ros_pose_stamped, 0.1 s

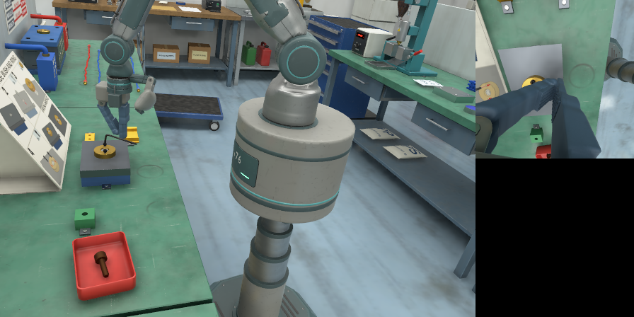R 460 -213 115, 0 0 -100, -85 53 0, 0. Camera 677 834 620, -45 -76 -47, -88 45 12
pose: {position: {x: 0.4600, y: -0.2125, z: 0.1151}, orientation: {x: 0.487, y: -0.874, z: -0.001, w: 0.001}}
gripper: {position: 0.0000}

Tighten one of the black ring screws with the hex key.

pose: {position: {x: 0.5013, y: -0.1772, z: 0.1149}, orientation: {x: 0.514, y: -0.858, z: -0.001, w: 0.001}}
